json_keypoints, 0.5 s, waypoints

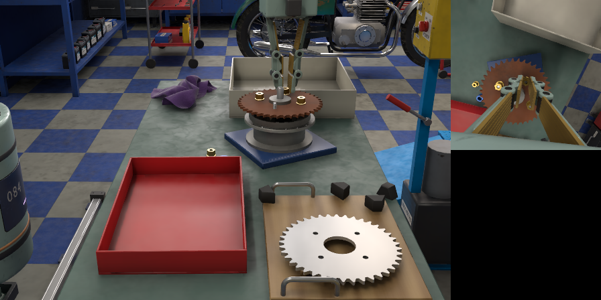R 726 262 146, 0 0 -100, 98 18 0, 16. Camera 635 -1069 561, -4 91 -41, 100 4 -1
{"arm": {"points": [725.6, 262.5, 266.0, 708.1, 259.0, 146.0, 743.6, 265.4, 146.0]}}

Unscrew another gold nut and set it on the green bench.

{"arm": {"points": [725.3, 262.5, 266.3, 718.2, 250.3, 146.2, 733.0, 275.0, 146.3]}}
